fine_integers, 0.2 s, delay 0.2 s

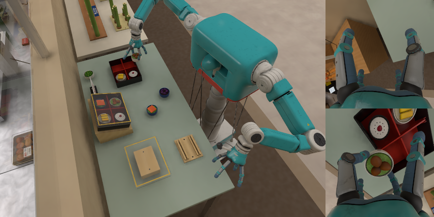R 362 -458 124, 17 5 -98, 0 -100 -5, 60, tips 0 -38 123, 85 0 118, 0 36 123, -76 0 122. L 414 467 154, 57 16 -81, 5 -99 -16, 126, tips 0 73 123, 73 0 123, 0 -73 123, -73 0 123. Base. Camera 805 621 1107, -29 -51 -81, -84 54 -3
36242,-45766,12404,-30793,105,-2629,6047,0,-3809,12307,8487,0,11761,0,3577,12329,-7574,0,12190,41354,46655,15397,-28385,-61,-8913,12610,0,7273,12312,7281,0,12307,0,-7280,12308,-7281,0,12308,0,0,0

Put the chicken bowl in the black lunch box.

37927,-47979,11205,-30666,4809,-2700,4586,0,-2887,12135,8512,0,11778,0,2108,11992,-7564,0,12197,41357,46657,15390,-28386,-62,-8909,12610,0,7274,12311,7282,0,12307,0,-7282,12307,-7282,0,12307,-1,-1,0
